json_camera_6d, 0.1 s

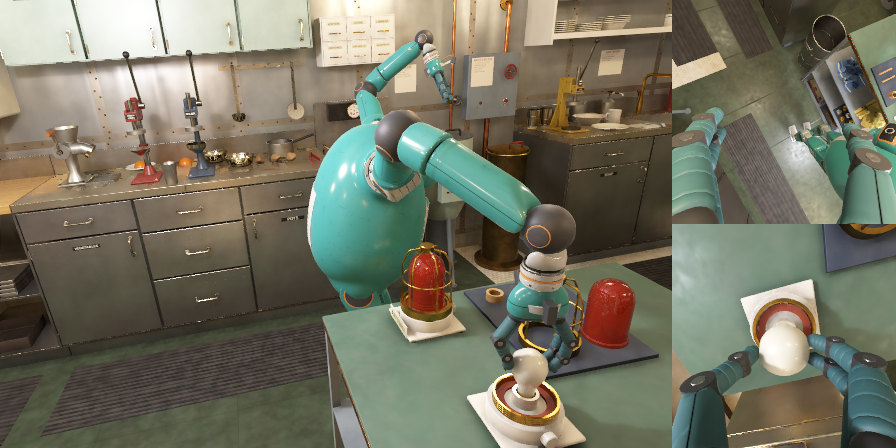R 319 224 705, 6 93 37, 100 -6 0, 51, tips 0 -35 145, 12 33 146, -12 33 146. L 431 -494 1665, 39 92 6, -30 19 -93, 126, tips 0 75 145, 12 -74 147, -12 -74 147. Base. Camera 617, -6 -93 -37
{"right": {"position": [0.319, 0.224, 0.705], "rotation": [-0.022, -0.373, 0.927, 0.998, -0.064, -0.002], "gripper": 0.051, "thumb": [0.000, -0.035, 0.145], "index": [0.012, 0.033, 0.146], "middle": [-0.012, 0.033, 0.146]}, "left": {"position": [0.431, -0.494, 1.665], "rotation": [0.870, -0.347, -0.351, -0.300, 0.194, -0.934], "gripper": 0.126, "thumb": [0.000, 0.075, 0.145], "index": [0.012, -0.074, 0.147], "middle": [-0.012, -0.074, 0.147]}, "base": [0.000, 0.000, 0.000]}

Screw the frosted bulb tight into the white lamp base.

{"right": {"position": [0.323, 0.200, 0.702], "rotation": [-0.038, -0.354, 0.934, 0.997, -0.076, 0.012], "gripper": 0.057, "thumb": [0.000, -0.038, 0.145], "index": [0.012, 0.037, 0.146], "middle": [-0.012, 0.037, 0.146]}, "left": {"position": [0.430, -0.495, 1.665], "rotation": [0.869, -0.348, -0.351, -0.300, 0.194, -0.934], "gripper": 0.126, "thumb": [0.000, 0.075, 0.145], "index": [0.012, -0.074, 0.147], "middle": [-0.012, -0.074, 0.147]}, "base": [0.000, 0.000, 0.000]}
